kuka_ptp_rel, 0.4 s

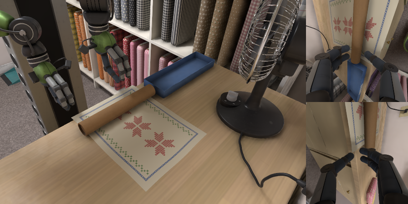R joints -57 -35 107 -16 -63 63, 299 -117 34, 84 0 -55, 55 0 84, 13, tips 0 -16 146, 12 14 146, -12 15 147. L joints -43 -20 114 0 -93 43, 356 49 89, 65 0 -76, -76 0 -65, 35, tips 0 26 146, 12 -25 147, -12 -25 147. Torso joints 843. Base. Camera 821 -301 482, -51 56 -65, 71 70 4

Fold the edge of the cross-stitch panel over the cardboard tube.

R: PTP_REL {A1 1.45, A2 3.47, A3 -5.59, A4 -0.05, A5 2.44, A6 -0.83}
R: GRIP(14.0)
L: PTP_REL {A1 -12.59, A2 -7.65, A3 -8.54, A4 -11.15, A5 20.76, A6 17.06}
L: GRIP(17.8)
L: SET_thumb({thumb_x 0.0, thumb_y -5.3, thumb_z 0.3})
L: SET_index({index_x 0.0, index_y 3.8, index_z -0.1})
L: SET_middle({middle_x 0.0, middle_y 3.2, middle_z -0.1})
